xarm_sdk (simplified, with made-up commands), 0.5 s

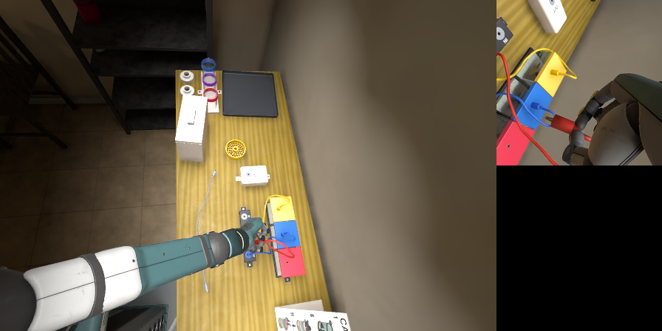R 215 -543 1073, -38 -62 -69, 91 -38 -16, 0, tips 18 36 106, 20 53 107, 6 45 62. Base. Camera 152 -382 1818, 39 -14 -91, -4 -99 14
arm.set_servo_cartesian([215.2, -543.0, 1073.0, -167.3, 45.1, 76.2])
arm.set_gripper_position(0)
arm.move_thumb(17.9, 36.5, 105.9)
arm.move_index(19.8, 53.0, 107.3)
arm.move_middle(6.3, 45.4, 62.3)
base.move(0.0, 0.0, 0.0)

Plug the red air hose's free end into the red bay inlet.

arm.set_servo_cartesian([215.2, -543.1, 1072.9, -167.2, 45.1, 76.2])
arm.set_gripper_position(1)
arm.move_thumb(18.9, 44.3, 101.9)
arm.move_index(20.6, 46.1, 103.5)
arm.move_middle(6.3, 45.4, 62.2)
base.move(-102.2, 0.0, 0.0)
